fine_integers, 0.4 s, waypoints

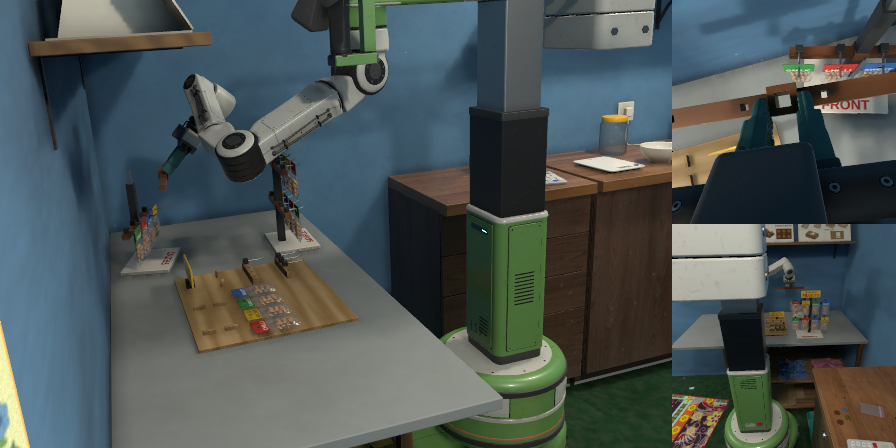R 799 -260 1113, 67 -8 -74, -10 -100 3, 25. Base. Camera 899 1550 1459, -29 -91 -29, -95 31 -6
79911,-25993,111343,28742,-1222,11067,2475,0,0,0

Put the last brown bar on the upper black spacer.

88403,-39885,114134,28895,-3772,9573,1589,-2,1,1
